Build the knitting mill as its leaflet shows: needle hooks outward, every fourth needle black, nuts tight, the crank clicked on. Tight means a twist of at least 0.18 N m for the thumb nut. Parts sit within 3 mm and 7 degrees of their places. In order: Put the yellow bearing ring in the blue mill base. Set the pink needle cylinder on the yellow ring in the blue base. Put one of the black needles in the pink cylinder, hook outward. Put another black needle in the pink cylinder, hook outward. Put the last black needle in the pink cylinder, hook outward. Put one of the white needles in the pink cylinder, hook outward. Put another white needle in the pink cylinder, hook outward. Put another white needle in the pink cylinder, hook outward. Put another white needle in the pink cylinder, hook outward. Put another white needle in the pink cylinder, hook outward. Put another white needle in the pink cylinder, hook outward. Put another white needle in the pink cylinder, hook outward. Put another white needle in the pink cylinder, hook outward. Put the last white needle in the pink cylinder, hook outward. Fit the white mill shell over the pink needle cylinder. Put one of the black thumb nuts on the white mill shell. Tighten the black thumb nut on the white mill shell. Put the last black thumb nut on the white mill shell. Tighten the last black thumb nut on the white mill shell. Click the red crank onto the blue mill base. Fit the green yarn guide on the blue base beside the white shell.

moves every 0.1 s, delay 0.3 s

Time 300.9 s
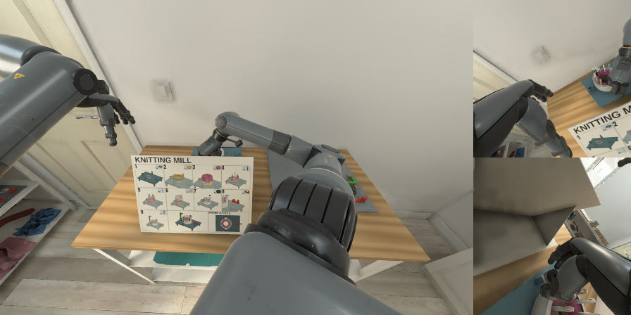C542 R470626380493599512412499453042t517518624i526576625m506576624r487540566e564582336 L418564351500600500514500401096t517513622i529394623m506393625r482393621e418546241 E442542

hold
hold
hold
hold
hold
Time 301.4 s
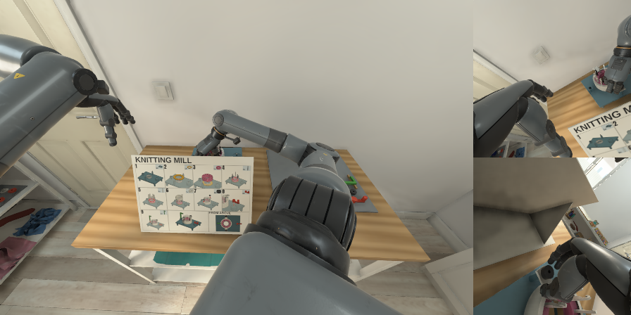C542 R470626381493599512412500453042t517518624i526576625m506576624r487540566e563582336 L418564351500600500514500401096t517513622i529394623m506393625r482393621e417546241 E442542

R496500493
R492502488500499500500
R496502486
R502500485
R501500484500500500500
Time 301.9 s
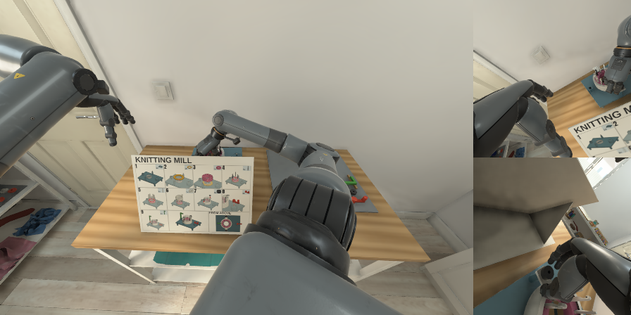C542 R469626379493599512412500453042t517518624i526576625m506576624r487540566e563582336 L418564351500600500514500401096t517513622i529394623m506393625r482393621e417546241 E442542

R496499484t502505500
R498499485
R505500489t501505499
R513500504t500501500
R515500519t500499500
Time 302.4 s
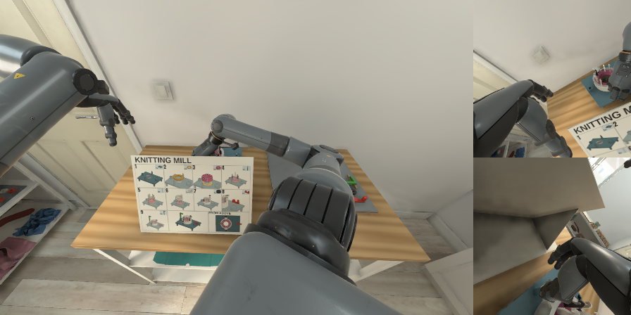C542 R468626370493599512412500452042t517517624i526576625m506576624r487540566e567582334 L418564351500600500514500401096t517513622i529394623m506393625r482393621e417546241 E442542

R503500526e490496509
R490500525
R486500511
R490500495
R498499486
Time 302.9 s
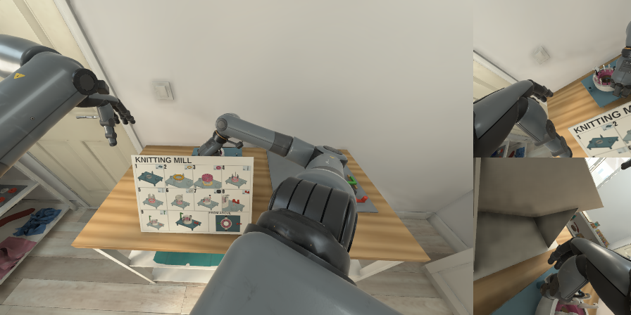C542 R470627379493599512412500452041t517518624i526576625m506576624r487540566e564581336 L418564351500600500514500401096t517513622i529394623m506393625r482393621e417546241 E442542

R504499484t500501500
R501499483t501504500
R495500484t501505500
R498500486t501505500
R505500489t501505499
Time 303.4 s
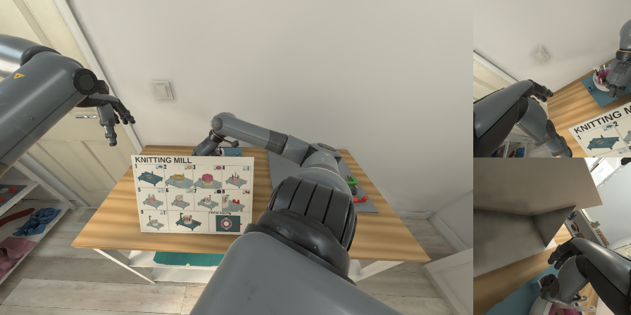C542 R469627373493599512412500452045t516515624i526576625m506576624r487540566e566582335 L418564351500600500514500401096t517513622i529394623m506393625r482393621e417546241 E442542

R513500504t500501500
R515500519
R503500526t500498500
R490500525t500499500
R486500511
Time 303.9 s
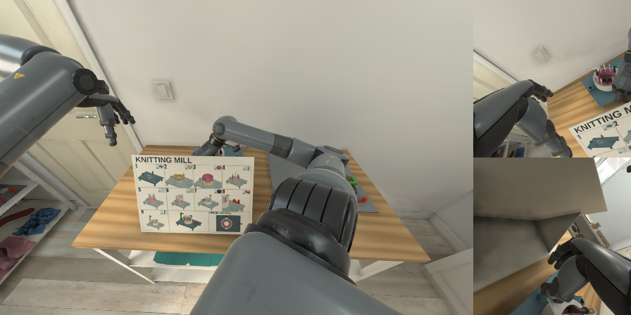C542 R472627372493599512412500452040t517519624i526576625m506576624r487540566e569582333 L418564351500600500514500401096t517513622i529394623m506393625r482393621e417546241 E442542

R490500495
R498499486
R504499484
R501499484
R495500484t501505500e505497498
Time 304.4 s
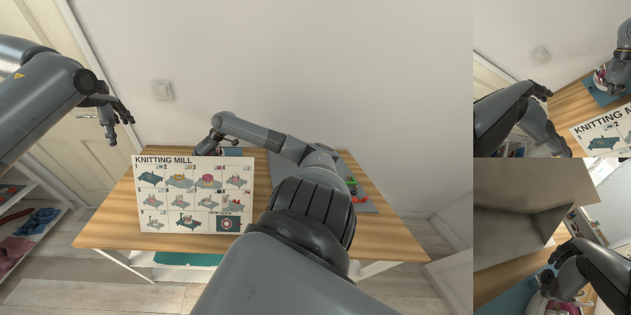C542 R468627377494599512412500452045t516514624i526576625m506576624r487540566e565582336 L418564351500600500514500401096t517513622i529394623m506393625r482393621e418546241 E442542

R498500485t501505500
R505500489t500505499
R513500504t500501500
R515499519
R503500526t500498500
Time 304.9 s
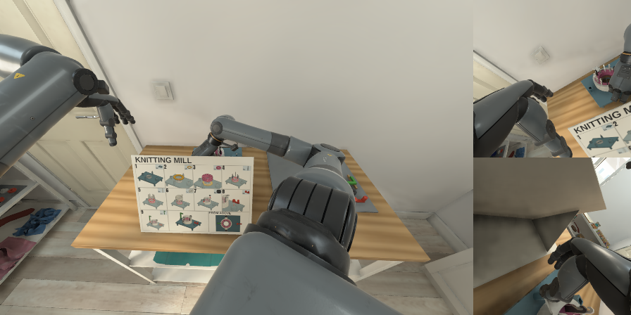C542 R469627370493599512412500452041t517518624i526576625m506576624r487540566e569581333 L418564351500600500514500401096t517513622i529394623m506393625r482393621e418546241 E442542

R489500525
R486500511t500499500
R490500495
R499499487
R504499484
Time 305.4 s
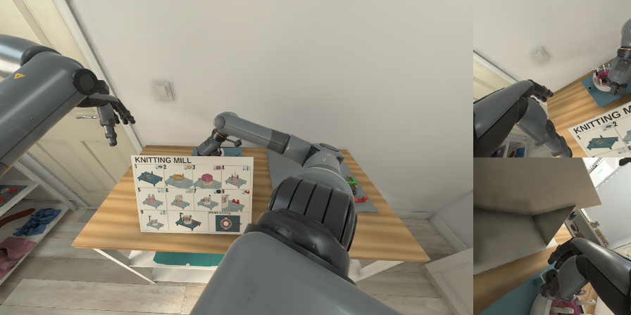C542 R469627379493599512412500452041t517518624i526576625m506576624r487540566e563581336 L418564351500600500514500401096t517513622i529394623m506393625r482393621e417546241 E442542

R501500483t501504500
R495500484t501505500
R498500486
R505500490t500504499
R513500504t500501500
